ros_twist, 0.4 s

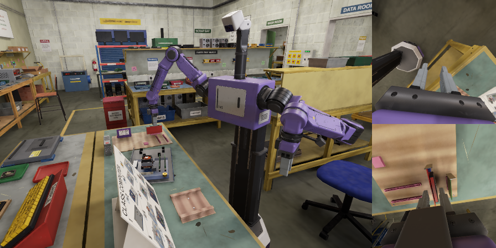R 267 -571 85, 0 0 -100, -35 -94 0, 27. L 329 420 176, 0 0 -100, 99 17 0, 33. Base. Camera 1037 675 599, -62 -71 -34, -75 66 -2

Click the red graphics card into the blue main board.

right_twist: {linear: {x: -0.001, y: -0.001, z: -0.052}, angular: {x: 0.00, y: 0.00, z: 0.00}}
right_gripper: {position: 0.027}
left_twist: {linear: {x: 0.000, y: 0.000, z: 0.000}, angular: {x: 0.00, y: 0.00, z: 0.00}}
left_gripper: {position: 0.033}
cmd_vel: {linear: {x: 0.000, y: 0.000}, angular: {z: 0.000}}
